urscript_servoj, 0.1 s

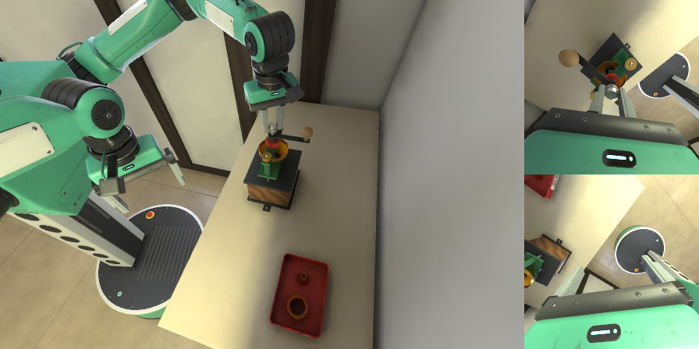R joints 144 35 -121 123 -51 74 125, 421 -134 1080, 0 0 -100, -82 -57 0, 110. L joints 116 19 -106 76 115 -90 165, 657 77 1071, -1 0 -100, -93 -37 1, 25. Torso joints 554. Base. Camera 688 -379 1474, -9 60 -80, 100 7 -6
servoj([2.5075, 0.6111, -2.1059, 2.1402, -0.8911, 1.2927, 2.1820]) # right
rq_move(0) # right
servoj([2.0226, 0.3361, -1.8508, 1.3294, 2.0156, -1.5625, 2.8811]) # left
rq_move(197) # left
set_torso([0.554])
set_base([0.000, 0.000, 0.0000])

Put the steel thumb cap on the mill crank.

servoj([2.0153, 0.3389, -1.8526, 1.3368, 2.0097, -1.5545, 2.8849]) # left
rq_move(253) # left
set_base([0.000, 0.000, -0.0004])
